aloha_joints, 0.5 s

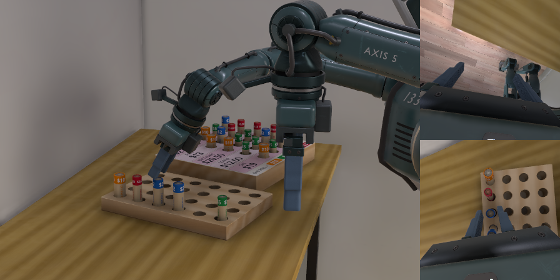R joints 101 14 -100 77 73 -80 -100, 607 -53 109, 47 -12 -87, -26 -97 0, 33. L joints 10 117 11 104 122 -102 18, 328 432 264, 0 0 -100, 0 -100 0, 110. Torso joints 259. Base. Camera 328 1312 583, 12 -95 -28, -99 -13 0
[0.168, 2.038, 0.187, 1.814, 2.121, -1.784, 0.307, 1.00, 1.763, 0.236, -1.741, 1.339, 1.282, -1.391, -1.738, 0.30, 0.259, 0.000, 0.000, 0.000]

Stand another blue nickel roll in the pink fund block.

[0.169, 2.038, 0.186, 1.814, 2.121, -1.784, 0.307, 1.00, 1.721, 0.236, -1.759, 1.341, 1.246, -1.360, -1.718, 0.30, 0.259, 0.000, 0.000, 0.000]
